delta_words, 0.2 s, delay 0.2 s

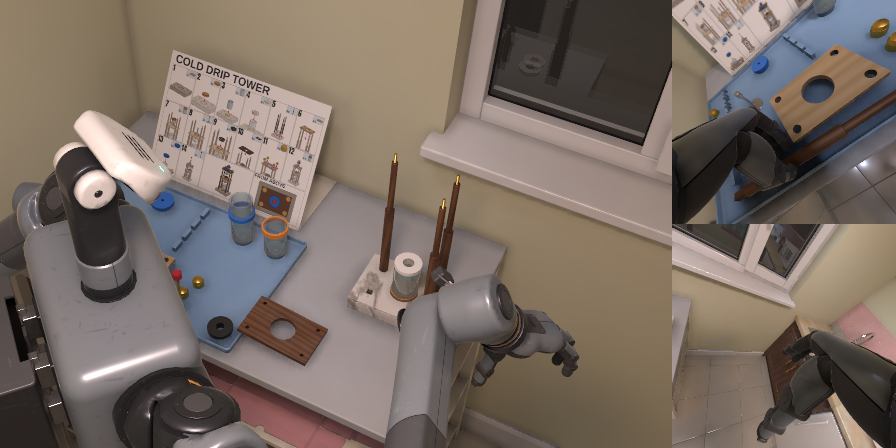R 285 1037 733, 0 100 0, 92 0 40, 96, tips 17 -13 122, 29 106 123, 6 107 125, -18 107 121. L -515 1504 1313, -13 96 -25, -45 -28 -85, 20, tips 17 -29 123, 25 -65 124, 6 -65 124, -13 -41 61. Base. Camera 2315, 2 72 69, 100 -3 0

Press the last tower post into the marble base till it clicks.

R right 0 L down 1 tipaway 3 cw 1 tipright 2 open 4t500502500i500498501m500499501r500501505 B500500500
